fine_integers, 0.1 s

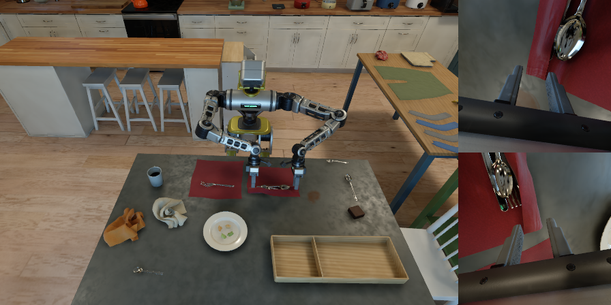R 454 32 56, 38 0 -92, 92 1 38, 35. L 453 268 56, 39 2 -92, -92 0 -39, 35. Base. Camera 1450 -19 1210, -73 -6 -68, -7 100 -1
45378,3179,5580,19960,20132,4002,3520,45257,26776,5645,-20014,19898,-3907,3527,0,0,0

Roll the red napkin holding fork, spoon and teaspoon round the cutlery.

46036,3181,5533,20766,20943,2672,3520,45916,26887,5599,-20865,20729,-2668,3527,1,-6,-3
